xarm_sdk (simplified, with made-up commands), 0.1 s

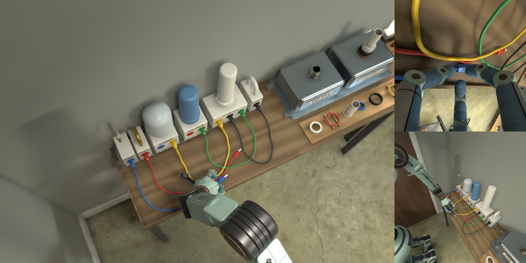R 448 13 46, 29 -49 -82, -13 -87 48, 18, tips 0 -17 147, 15 9 146, -15 9 147. Base. Camera 173 210 1414, 33 -16 -93, -44 -90 -1
arm.set_servo_cartesian([448.4, 13.0, 46.0, 150.0, -18.2, 1.9])
arm.set_gripper_position(108)
arm.move_thumb(0.0, -17.1, 146.7)
arm.move_index(14.6, 8.6, 146.2)
arm.move_middle(-14.7, 8.5, 146.5)
base.move(0.0, 0.0, 0.0)

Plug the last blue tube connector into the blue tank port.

arm.set_servo_cartesian([447.4, 13.4, 33.0, 149.8, -17.6, 1.9])
arm.set_gripper_position(109)
arm.move_thumb(0.0, -16.8, 146.3)
arm.move_index(15.4, 8.3, 146.2)
arm.move_middle(-14.8, 8.5, 146.5)
